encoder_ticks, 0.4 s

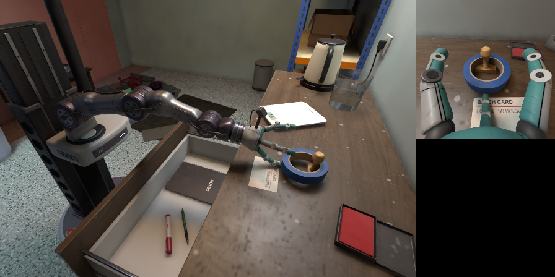R joints -6 69 37 -8 120, 796 74 276, 98 10 -15, 1 -87 -50, 119, tips 0 -68 123, 58 34 123, -59 34 123. Torso joints 415. Camera 785 -433 654, -33 73 -60, 91 41 -1
1984,2833,2474,1958,3417,119,0,-68,123,58,34,123,-59,34,123,415

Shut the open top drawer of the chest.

1985,2805,2533,1926,3417,119,0,-68,123,58,34,123,-59,34,123,415
